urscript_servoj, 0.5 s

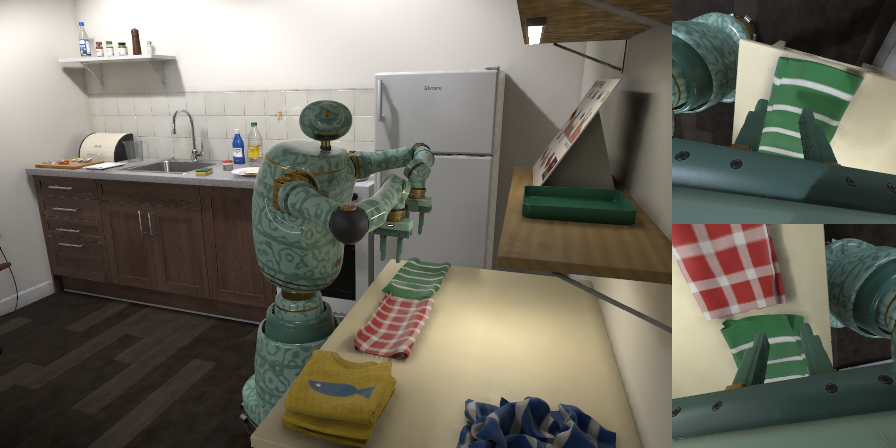R joints 98 43 -81 131 133 -119 38, 384 -149 895, -5 0 -100, -100 0 5, 36. L joints 112 44 -96 131 128 -103 28, 389 151 896, -4 -1 -100, 100 0 -4, 36. Torso joints 215. Base. Camera 723 -1494 1392, -34 90 -27, 94 35 -2
servoj([1.7099, 0.7567, -1.4204, 2.2919, 2.3148, -2.0722, 0.6640]) # right
rq_move(172) # right
servoj([1.9540, 0.7657, -1.6813, 2.2812, 2.2382, -1.7980, 0.4931]) # left
rq_move(171) # left
set_torso([0.215])
set_base([0.000, 0.000, 0.0000])

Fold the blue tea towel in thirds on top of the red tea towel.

set_base([0.002, -0.084, -0.0012])
